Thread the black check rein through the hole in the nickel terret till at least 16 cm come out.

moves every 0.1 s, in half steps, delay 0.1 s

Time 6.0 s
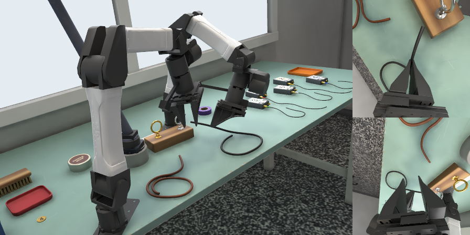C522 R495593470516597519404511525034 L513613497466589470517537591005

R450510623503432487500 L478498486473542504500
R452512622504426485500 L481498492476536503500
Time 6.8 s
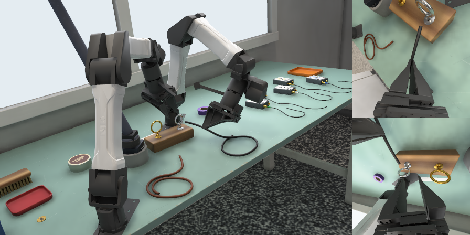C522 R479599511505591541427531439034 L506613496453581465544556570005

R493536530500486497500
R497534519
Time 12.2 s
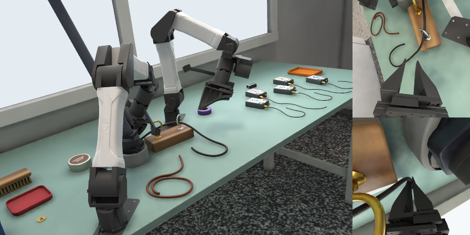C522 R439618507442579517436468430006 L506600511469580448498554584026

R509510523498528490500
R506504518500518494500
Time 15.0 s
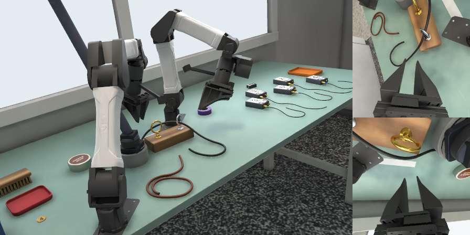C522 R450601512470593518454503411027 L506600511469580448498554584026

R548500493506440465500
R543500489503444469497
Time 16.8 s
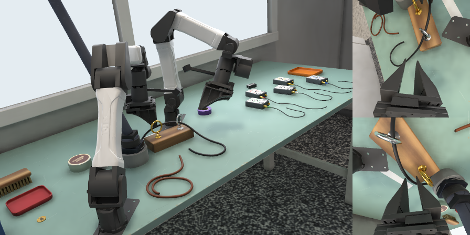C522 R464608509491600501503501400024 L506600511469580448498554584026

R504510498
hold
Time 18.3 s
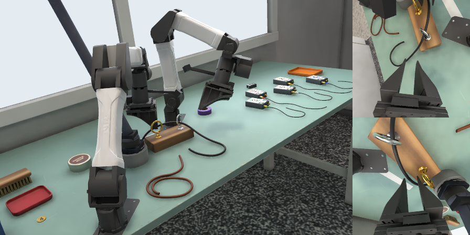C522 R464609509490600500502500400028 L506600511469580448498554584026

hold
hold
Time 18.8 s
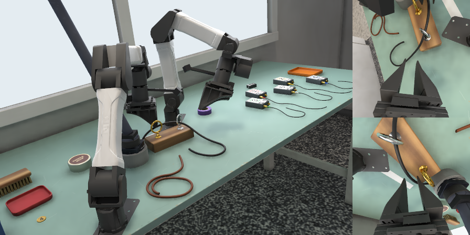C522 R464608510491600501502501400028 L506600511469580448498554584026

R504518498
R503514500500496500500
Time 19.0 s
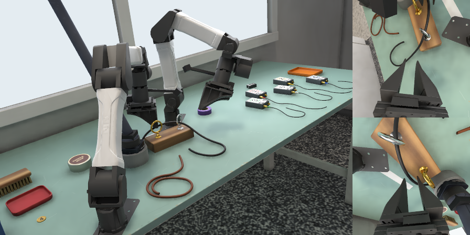C522 R464609510491600500506501400028 L506600511469580448498554584026

R503510500
hold
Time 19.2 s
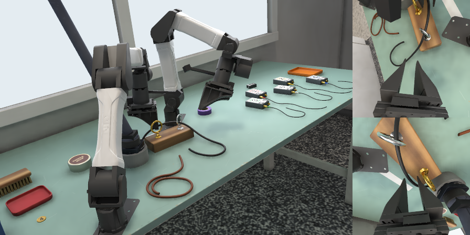C522 R464610510491600500507501400028 L506600511469580448498554584026

hold
R503500500500500500472
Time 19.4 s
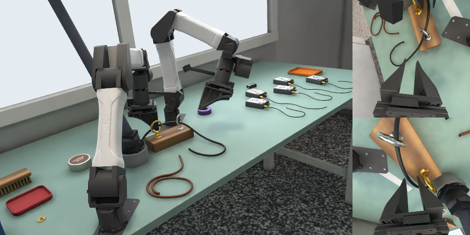C522 R465611510491600500508500400028 L506600511469580448498554584026

hold
hold
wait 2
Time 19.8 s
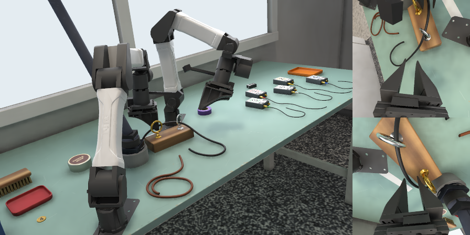C522 R465611510491600500508500400028 L506600511469580448498554584026

hold
hold
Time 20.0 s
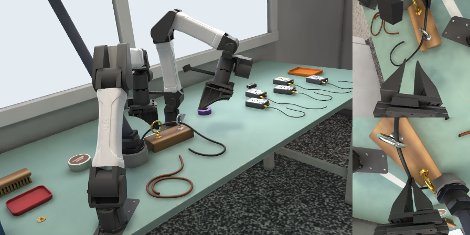C522 R465611510491600500508500400005 L506600511469580448498554584026

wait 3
R496500507503504503500
R493500515508508506500
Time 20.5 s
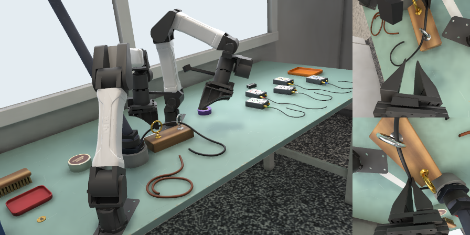C522 R465611510491600500508500400005 L506600511469580448498554584026

R493502523511512509500
R487504528514514512500
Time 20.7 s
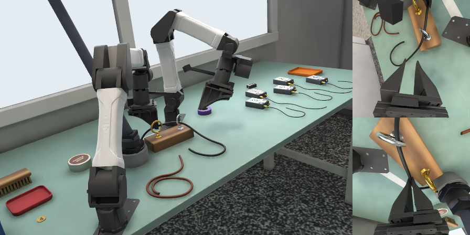C522 R464611511489599502505503400005 L506600511469580448498554584026

R484508528515514513500
R485512527514514514500
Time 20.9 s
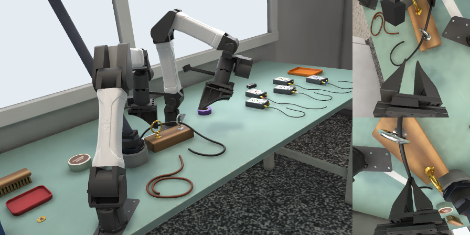C522 R463611514486599507500507400005 L506600511469580448498554584026

R489512519512512513500
R492506512511508509500
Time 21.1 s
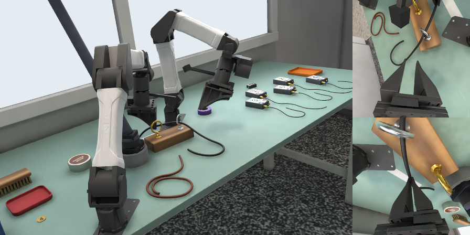C522 R461613517482598512495512401005 L506600511469580448498554584026

R496502505
hold
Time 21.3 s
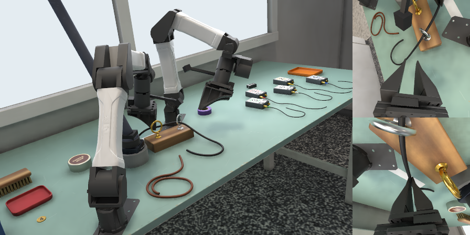C522 R461614518479596517492515402005 L506600511469580448498554584026

R499496502
hold
R502496501502502501533
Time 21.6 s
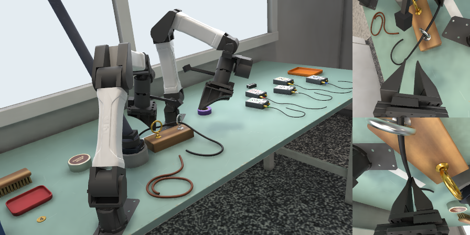C522 R460614518479596517492515402005 L506600511469580448498554584026

hold
hold
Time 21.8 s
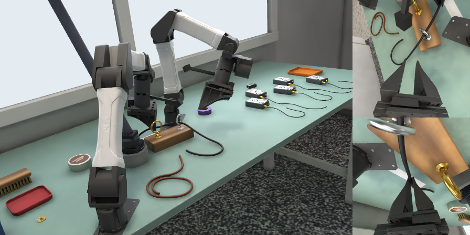C522 R460614518479596517491515402019 L506600511469580448498554584026

hold
hold
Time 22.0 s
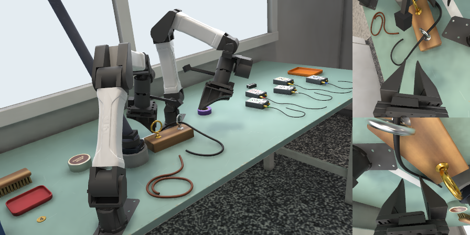C522 R460614518479596517491515402038 L506600511469580448498554584026

hold
hold
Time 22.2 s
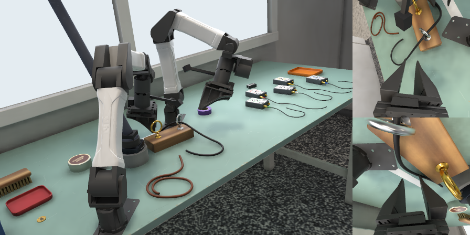C522 R460614518479596517491515402038 L506600511469580448498554584026

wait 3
R498472499
R495446496
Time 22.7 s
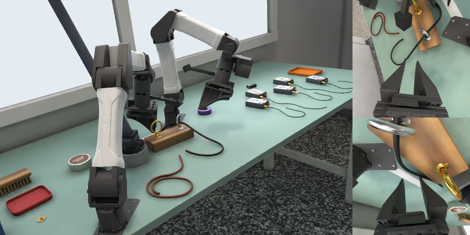C522 R460614518479596517491515402038 L506600511469580448498554584026

R496422489
R497414479
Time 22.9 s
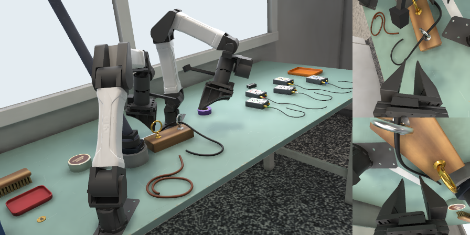C522 R460610518479596517491515402038 L506600511469580448498554584026

R498424472
R495444472
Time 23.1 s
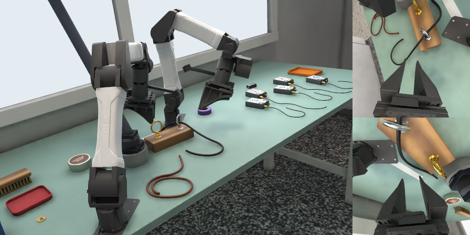C522 R460602516479596517491515402038 L506600511469580448498554584026

R497468482
hold
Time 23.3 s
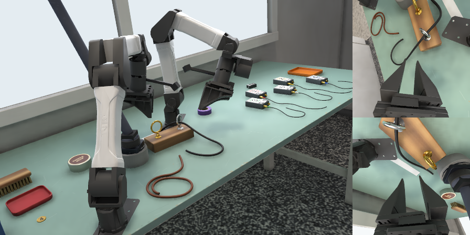C522 R460596513479596517491516402038 L506600511469580448498554584026

R498494499
hold
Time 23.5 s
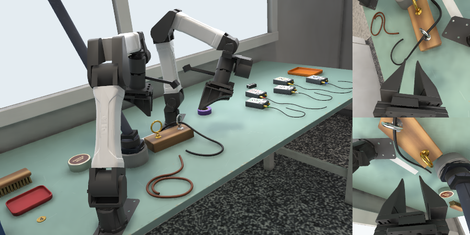C522 R460595512479596517491515402038 L506600511469580448498554584026

hold
hold
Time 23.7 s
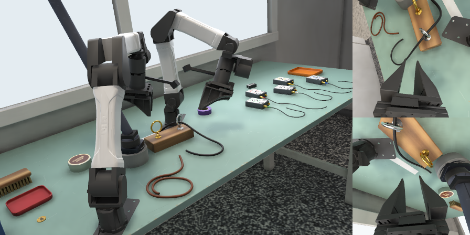C522 R460595512479596517491515402038 L506600511469580448498554584026

hold
hold
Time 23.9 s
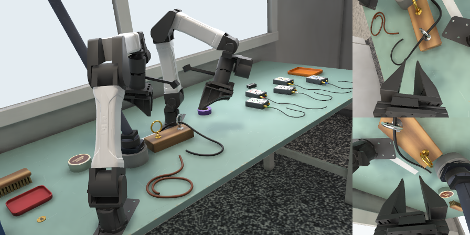C522 R460595512479596517491515402038 L506600511469580448498554584026

hold
hold
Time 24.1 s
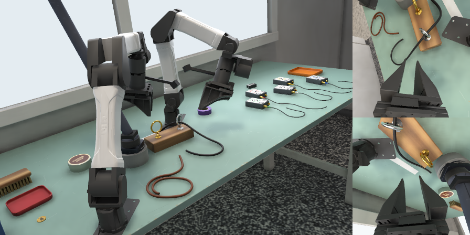C522 R460595512479596517491515402038 L506600511469580448498554584026

done
